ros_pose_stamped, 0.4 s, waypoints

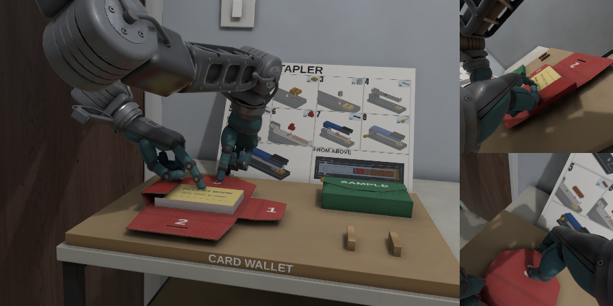R 314 28 42, -26 -31 -92, 10 94 -34, 18, tips 15 25 124, 14 72 126, 6 44 74, -10 40 66. L 224 -60 38, 23 -6 -97, -96 17 -24, 0, tips 32 -78 93, 29 -111 121, 5 -40 63, -10 -38 59. Base. Camera 362 -854 276, -4 98 -21, 100 5 4
right_pose: {position: {x: 0.3141, y: 0.0283, z: 0.0425}, orientation: {x: -0.070, y: -0.976, z: 0.166, w: 0.119}}
right_gripper: {position: 0.0183}
right_thumb: {thumb_x: 0.0154, thumb_y: 0.0245, thumb_z: 0.1243}
right_index: {index_x: 0.0140, index_y: 0.0720, index_z: 0.1261}
right_middle: {middle_x: 0.0064, middle_y: 0.0437, middle_z: 0.0740}
right_ring: {ring_x: -0.0098, ring_y: 0.0405, ring_z: 0.0659}
left_pose: {position: {x: 0.2242, y: -0.0597, z: 0.0378}, orientation: {x: -0.638, y: 0.761, z: -0.098, w: 0.070}}
left_gripper: {position: 0.0000}
left_thumb: {thumb_x: 0.0324, thumb_y: -0.0783, thumb_z: 0.0935}
left_index: {index_x: 0.0290, index_y: -0.1110, index_z: 0.1210}
left_middle: {middle_x: 0.0052, middle_y: -0.0403, middle_z: 0.0635}
left_ring: {ring_x: -0.0101, ring_y: -0.0375, ring_z: 0.0590}
base: {forward: 0.0000, left: 0.0000, turn_left: 0.000}

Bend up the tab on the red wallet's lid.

right_pose: {position: {x: 0.3115, y: 0.0235, z: 0.0369}, orientation: {x: -0.080, y: -0.988, z: 0.066, w: 0.112}}
right_gripper: {position: 0.0129}
right_thumb: {thumb_x: 0.0152, thumb_y: 0.0297, thumb_z: 0.1232}
right_index: {index_x: 0.0152, index_y: 0.0655, index_z: 0.1245}
right_middle: {middle_x: 0.0063, middle_y: 0.0434, middle_z: 0.0739}
right_ring: {ring_x: -0.0098, ring_y: 0.0405, ring_z: 0.0660}
left_pose: {position: {x: 0.2192, y: -0.0580, z: 0.0272}, orientation: {x: -0.637, y: 0.765, z: -0.075, w: 0.061}}
left_thumb: {thumb_x: 0.0335, thumb_y: -0.0773, thumb_z: 0.0955}
left_index: {index_x: 0.0280, index_y: -0.0931, index_z: 0.1260}
left_middle: {middle_x: 0.0052, middle_y: -0.0403, middle_z: 0.0634}
left_ring: {ring_x: -0.0102, ring_y: -0.0376, ring_z: 0.0589}
base: {forward: -0.0001, left: 0.0000, turn_left: 0.000}
